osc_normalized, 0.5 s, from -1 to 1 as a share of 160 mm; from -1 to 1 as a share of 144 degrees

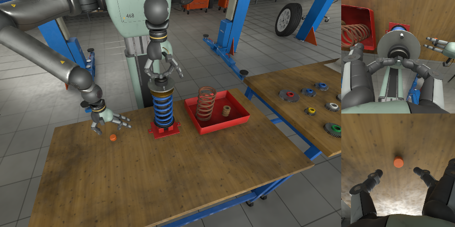R 429 -281 76, 0 0 -100, -1 100 0, 71, tips 0 -46 145, 23 103 129, 0 43 147, -23 102 129. L 445 0 335, -1 1 -100, 4 -100 -1, 14, tips 0 18 129, 23 -80 145, 0 -14 131, -23 -87 141. Base. Camera 990 -126 686, -67 20 -72, 30 95 -2

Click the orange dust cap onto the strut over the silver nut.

[0.000, 0.000, 0.000, 0.000, 0.000, 0.000, -0.13, 0.000, 0.000, 0.000, 0.000, 0.000, 0.000, 0.000, 0.000, 0.000, 0.000, 0.000, 0.000, 0.007, -0.003, -0.002, -0.001, 0.001, -0.413, 1.00, 0.000, 0.000, 0.000, 0.000, 0.000, 0.000, 0.000, 0.000, 0.000, 0.000, 0.000, 0.000, 0.000, 0.000, 0.000]
